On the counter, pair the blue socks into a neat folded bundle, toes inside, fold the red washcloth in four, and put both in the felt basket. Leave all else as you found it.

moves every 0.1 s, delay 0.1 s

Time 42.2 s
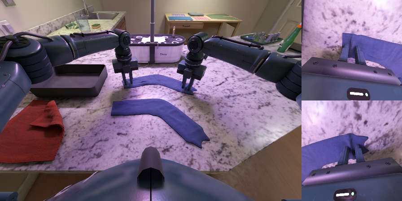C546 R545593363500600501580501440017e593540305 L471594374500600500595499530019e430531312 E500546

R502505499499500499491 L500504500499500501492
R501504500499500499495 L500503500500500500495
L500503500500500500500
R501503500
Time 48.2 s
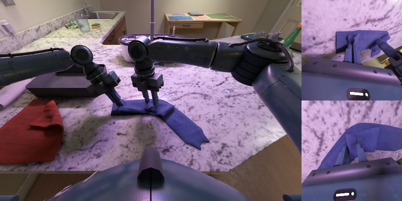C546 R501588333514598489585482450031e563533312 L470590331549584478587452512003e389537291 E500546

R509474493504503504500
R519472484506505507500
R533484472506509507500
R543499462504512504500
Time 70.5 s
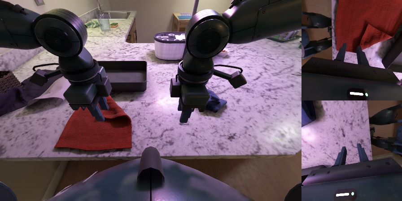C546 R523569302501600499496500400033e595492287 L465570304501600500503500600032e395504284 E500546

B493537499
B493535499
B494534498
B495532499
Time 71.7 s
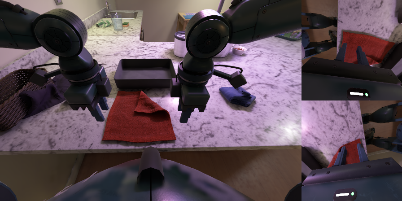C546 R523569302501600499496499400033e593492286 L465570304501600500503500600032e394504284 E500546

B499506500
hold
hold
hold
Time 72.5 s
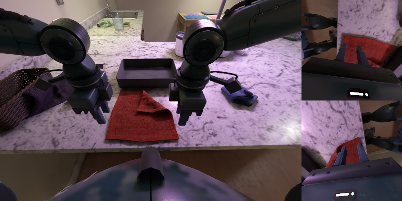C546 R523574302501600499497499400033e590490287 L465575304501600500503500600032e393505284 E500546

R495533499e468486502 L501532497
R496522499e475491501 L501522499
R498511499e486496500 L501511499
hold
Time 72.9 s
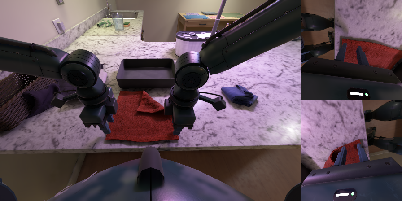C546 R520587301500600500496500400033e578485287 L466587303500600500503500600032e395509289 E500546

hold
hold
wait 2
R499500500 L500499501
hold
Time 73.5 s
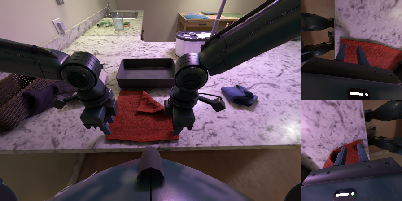C546 R520587301500600500496500400033e577484287 L466587303500600500503500600032e395509289 E500546

hold
hold
R499503501 L500504500499500500500
R498508503500499500500 L501510501
R497512504 L501514502
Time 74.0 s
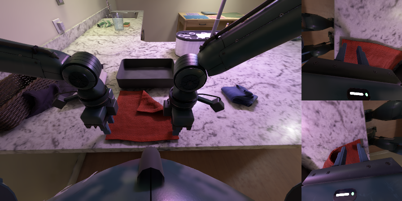C546 R520588302500600500497500400033e576485288 L466588303500600500503500600032e395510289 E500546

R499512502 L501514501
R500509500 L500511500
R500505500 L500507500
R500503500 L500504500
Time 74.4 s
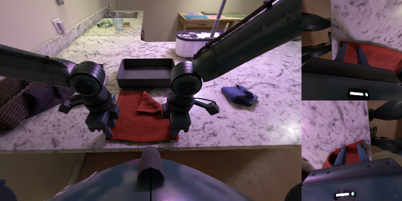C546 R519592302500600500497500400033e574487290 L466593304500600500503501600032e397512292 E500546

R500503500500500500497 L500503500500499500500
R500503500500500500496 L500503500
L500503500500500500500
R500503500500500500503
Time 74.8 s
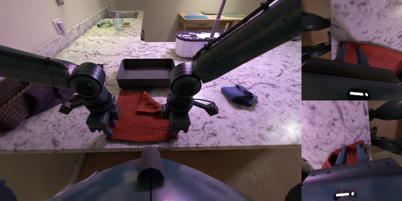C546 R519593303500600500497500400029e573486291 L466593304500600500502500600031e397513292 E500546

hold
hold
hold
hold
R501503500500500500490e492495498 L500504500500500500490e507486499
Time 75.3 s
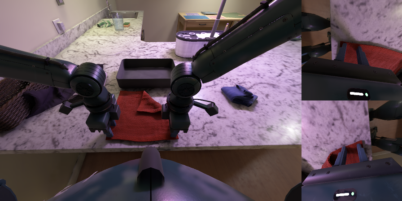C546 R519593303500600500497500400032e572486291 L466593304500600500503500600031e397513292 E500546

R501503500500500500490e491495498 L500504500500500500490e508485499
R501503500500500499490 L500503500499500500490
R500502500499500499490 L500503500499500500490
R500502500499500500490 L499503500499500500490
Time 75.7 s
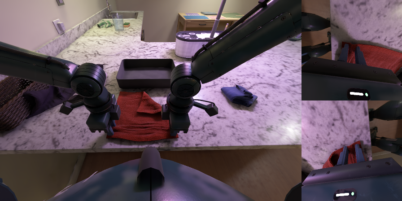C546 R519593303500600500497500400018e571485290 L467593304500600500503500600017e398509292 E500546

R500502500500500500493 L499502499499500500494
R501501500500500500494 L499502499500500500495
hold
R500500500 L500501499
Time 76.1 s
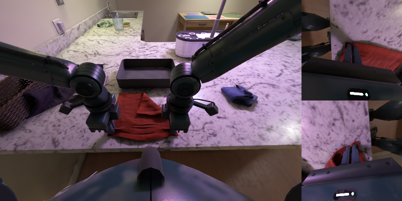C546 R519593303500600500497500400005e571485290 L467593304500600501503499600005e398509291 E500546

hold
hold
R500493504 L500493504
R500483510 L500483509499499500500
R501470518 L500470517
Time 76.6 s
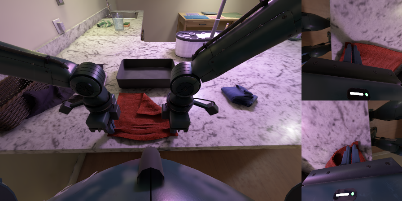C546 R519592303500600500497500400005e572485289 L467592304500600500503500600004e398508291 E500546

R501461523 L500460523
R500455526 L500454527
R501455528 L501453528e507484495
R501456531 L501456530
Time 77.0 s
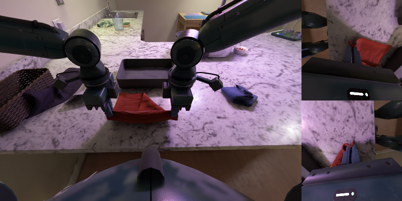C546 R519576312500600500498500400005e579484286 L466576313500600500502500600004e398504288 E500546

R501458534e498498498 L501457534
R500460536e493499501 L501460537
R500462538e493505508 L501461538
R501463538e493510514 L501462538
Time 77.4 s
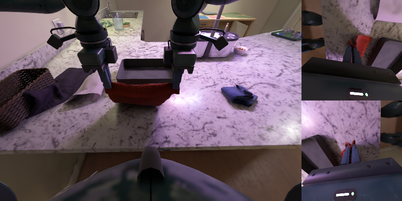C546 R520558326500600500498500400005e579483285 L467558327500600500502500600004e403499288 E500546

R502462539 L501462539
R501462538 L501462538
R500464535 L501465535
R500479521 L501479521
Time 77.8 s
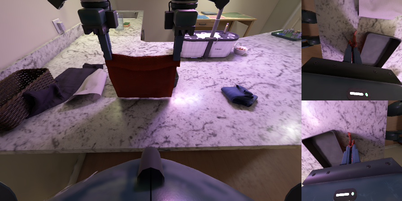C546 R520541342500600499498499400005e574486290 L467541343500600499502501600004e413496293 E500546

R500497504 L500497504
R500514487 L499514487
R499525477 L498525477500499500500e480502492
R499531471499500500500e516497492 L499531471498499500500e479503491
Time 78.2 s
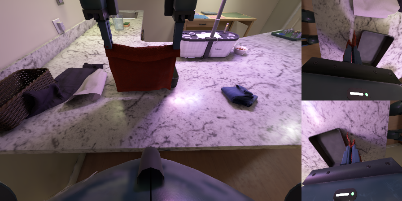C546 R520539345500600500498500400005e572487291 L467539347500600500502500600004e415496294 E500546

R500533469496500500500e513499494 L499533468496500500500
R500535466494500500500 L499535466494500500500
R499536464493501500500 L499536465492500500500
R499536464492500501500 L499535464492500500500
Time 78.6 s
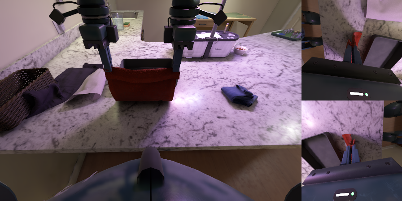C546 R520552332500600495498495400005e578486289 L467552333500600495502505600004e407498291 E500546

R499536464491500501500 L499535463492500500500
R499536464491500500500e504508506 L499536463491500500500
R499535465492500500500e502507505 L499535465492500500500
R499534468494500500500e501507506 L499533468494500500500e494509501
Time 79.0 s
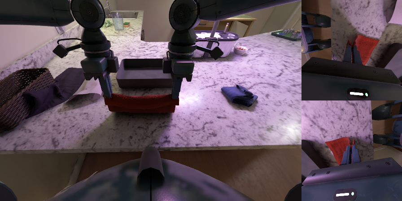C546 R520568317500599484498484401005e582490291 L467568318500599483502517599004e402504291 E500546

R500531472496500501500e500507506 L499532472496500500500
R500529478 L499530479
R500529484500500500500 L499528485500500500500
R500525495504500500500 L500524495503500500500
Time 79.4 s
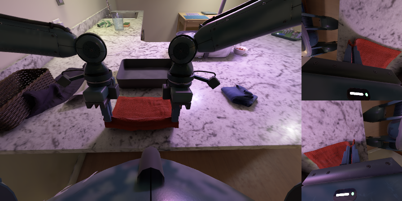C546 R519581305499597477498477403005e582493293 L466582306500597477502523597004e399508291 E500546

R500520503506500500500 L500520502506500500500
R500514505506500500500 L500515505506500500500
R501509504504500500500 L500510505505500500500
R501504503
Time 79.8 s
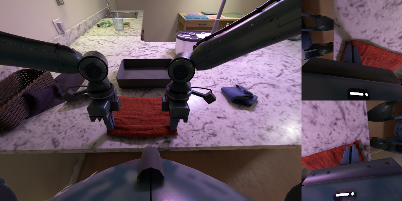C546 R519590304499599484498484401005e579494295 L466591305499599483502517599004e399511293 E500546

R500502501501500500500
R500501501
hold
R500500501500500500527 L500500500500500500528
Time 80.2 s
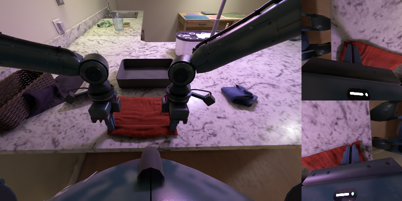C546 R519591305499599486498486401005e579494295 L466592306499599486502514599004e399511293 E500546

hold
R500500500
R500499500 L500499500
R500498500 L500498500
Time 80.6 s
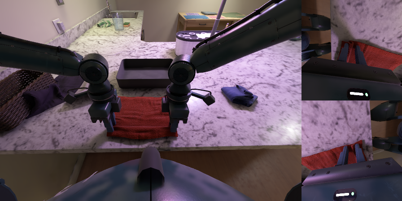C546 R519591305499599486498486401026e579494295 L466591306499599485502515599026e399511293 E500546

R500498500
R500497500 L500497501
R500492500 L500491500
R500486503501500500500 L500485503
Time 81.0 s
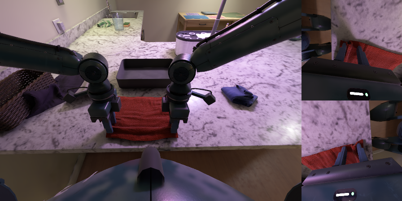C546 R519591305499599486498486401032e579493295 L466591306499599485502515599032e399510293 E500546

R500484516503500499500 L501484516503500500500
R501486532506500499500e498495496 L501487532506500500500e505493500
R501493543509500500500e495498500 L501493543509500500500e508495503
R502500543510500500500e494502504 L501500543509500500500e509499506
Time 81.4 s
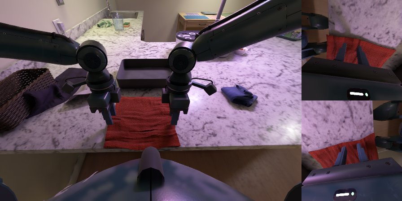C546 R519584312500600490497490400032e579491293 L466584313500599490502510599032e400508292 E500546

R501506531e494505507 L501507531506500500500
R501510516503500500500 L500511517503500500500
R500508506 L500508506
hold
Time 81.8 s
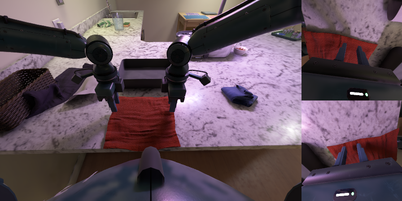C546 R520586325500600499497499400032e577493295 L467587326499600499502501600032e403509294 E500546

hold
hold
hold
R500502497500499500500 L499502496
R500504493 L499504492
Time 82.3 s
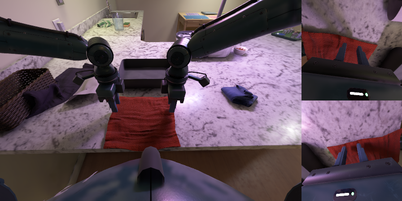C546 R520587325500600500497500400032e577493295 L467587326500600499502501600032e403509295 E500546

R500506486 L498507485500499500500
R499507482500499500500 L497508480
R499509481 L497510479500499500500
R500510484500499500500 L497511482500499500500
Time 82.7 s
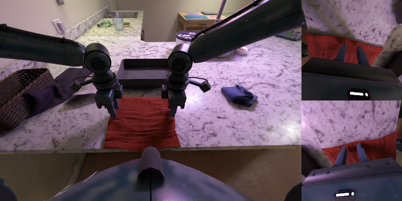C546 R520589320500600500499500400032e577493295 L466590321500600499501501600032e401509293 E500546

R500510491 L498511489500499500500
R500509497 L500510496
R500507499 L500508499
hold
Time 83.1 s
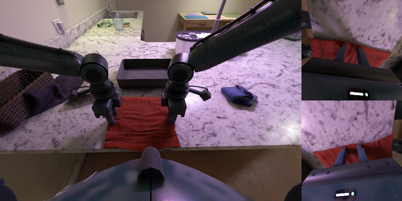C546 R519593316500600501499501400032e576493295 L465594316500600500500500600032e399511293 E500546

R500505499 L500505499
R500504499 L500504499
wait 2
R500505499499499500490 L500505499499500500490
R500505499499499500490 L500505499499500500490
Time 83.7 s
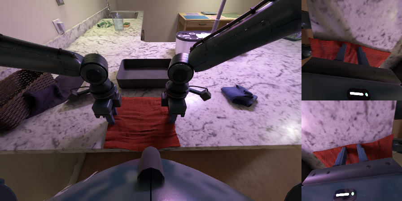C546 R519593316500600501500501400032e576493295 L465593316500600500500500600032e399511293 E500546

R500504500499500499490 L500505499499500500490
R501504501500500499490 L499504500499500500490
R501504500500500500490 L499504500499500500490
R501503500500500500494 L500503500499500500493
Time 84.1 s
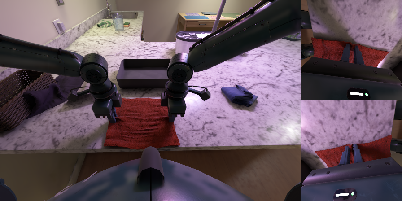C546 R519593316500600501500501400012e576493295 L465593316500600500500500600012e399511293 E500546

R501503500499500500494 L500503500499500500494
R501502500
L499502499
R501501500500500499500
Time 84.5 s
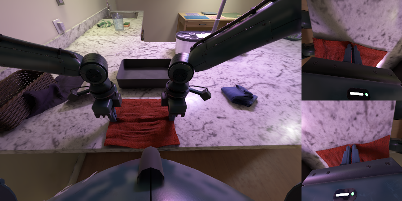C546 R519593316499600500500500400005e576493295 L465593316500600500500500600005e399511293 E500546

R500501500500500499490 L500502500
L500501500
hold
hold
R501494500 L500494499
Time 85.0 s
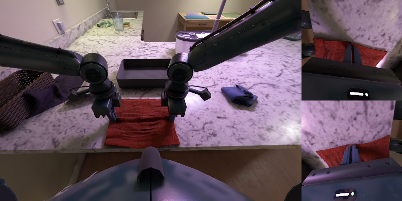C546 R519593316500600500500500400004e576493295 L465593316500600499499501600005e399511293 E500546

R500485499 L500485498
R500472497 L500471497
R500462496 L500461496500501501500
R500459492 L500458493
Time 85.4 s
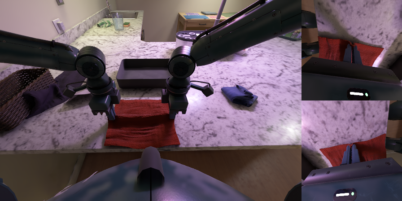C546 R519586315500600500500500400004e578490292 L465587315500600499500501600005e398508291 E500546

R499461489499501500500 L500460489e497482485
R499465485e508485481 L500465485
R500469484e507487482 L500470483
R500481489497499500500e505494491 L500481489498500500500
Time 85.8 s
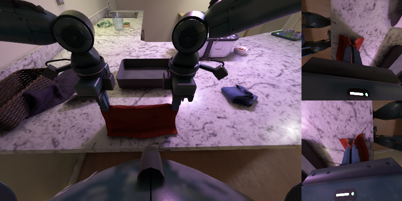C546 R519570311500600500499500400004e583484284 L465570311500600500500500600005e396501284 E500546

R500494498494500500500 L500493498495500500500
R500508508493500500500 L500507508493500500500
R500518515493500500500 L500518515492500500500
R500523520492500500500 L500523520491500500500
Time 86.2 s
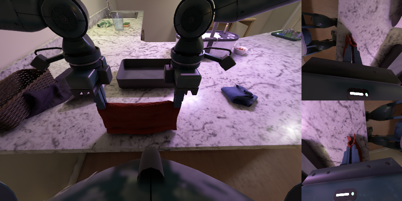C546 R520566309500600493500493400004e584484284 L465566309500600494500506600005e396500284 E500546

R500524524491500500500 L500523524491500500500
R501524525490500500500 L500523525490500500500
R501523525490500500500 L500523525490500500500
R500523524490500500500e490533524 L500523524490500500500
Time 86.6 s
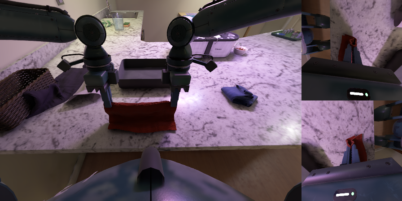C546 R520575319500598480500480402004e580494295 L465575318500598480500520598005e401507293 E500546

R500523523490500500500e490536523 L500522524490500500500
R500522521490500500500e489536521 L501522522490500500500
R499520519490500500500e489537519 L501521519490500500500
R500516514492500500500e490530514 L500516514493500500500
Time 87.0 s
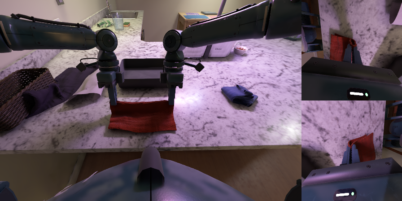C546 R520585328500594466500466406004e576508304 L465585328500594465500535594004e409515301 E500546

R500512509495500500500 L500511510495500500500
hold
R500501501499500500500
R500500500 L500500500
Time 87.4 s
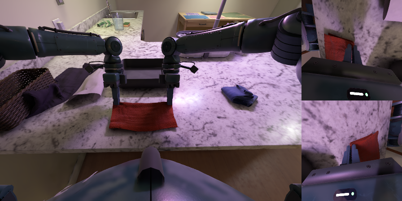C546 R520590333500591458500458409004e573517308 L465590333500590457501543590004e414520305 E500546

hold
hold
R500500500499500500540 L500500500500500500535
R500500500500500500540
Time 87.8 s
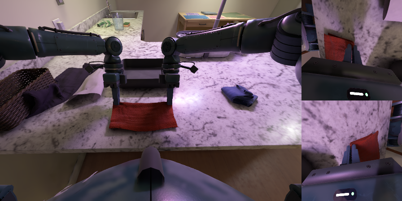C546 R520590333500591458500458409004e573517308 L465590333500591458500542591006e414520305 E500546

R500499500500500500540 L500499500
R500498500500500500540 L500498500
R500497501500500500540 L500497501
R500491503500500500540 L500491503
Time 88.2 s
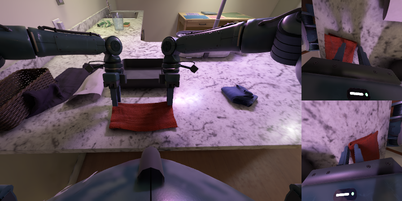C546 R519589333500591458500458409021e573517308 L465589333499591458501542591040e414520305 E500546

R501482505501500500540 L500482505502500500500
R505468508511500500540 L502469506511500500500e494476490
R512458510520500499540 L504461506520502500500e488467483
R525465509518503497540 L509471501518514497500e491476486
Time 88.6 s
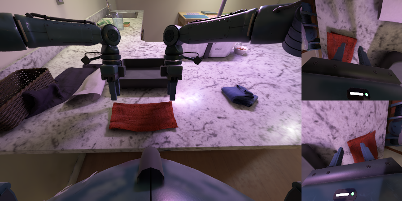C546 R521580336500595467500467405057e574512306 L466580335499595468501532595039e413516303 E500546

R540481508510506495540 L513489496511527494500e497492495
R553493510504508494539 L518503494506534493500e501502501
R560496509503509494500 L521508491504536493500e503505504
R563498507503509494500 L522509489504537494500e506506506
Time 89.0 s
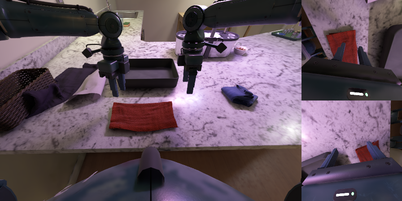C546 R539572339505598481489482402093e586502298 L472575333499599484539515591039e411510300 E500546

R563499508503508494500e534508484 L522508489504536495500e508505506
R563500509503508493500e532512485 L522507490504536496500e509504505
R563501508504508493500e531516485 L521507490504536496500e509504506
R561503508504508493500 L521507490505534497500
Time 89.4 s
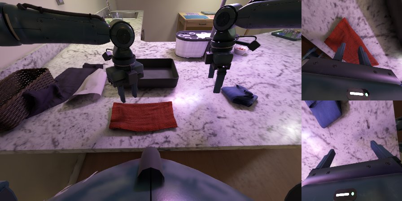C546 R566571343511598485475488404110e600505291 L481579329499600491581506558039e414512302 E500546

R560508508504507494500 L521510490504532497500
R558513508504506494500e522518488 L520513491504529498500
R554516507503506495500 L519515491504526499500
R540513505502504496500 L514512493503519500500
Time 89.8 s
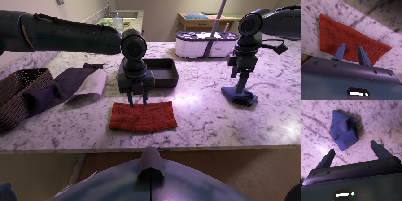C546 R591575347518598490465497406110e611511285 L490583325499600498599501516039e419514305 E500546

R525508504502502497500 L509508496501512499500
R511504502 L503503498501506499500
L501501499
R500500500500501500500 L500500500500500500500
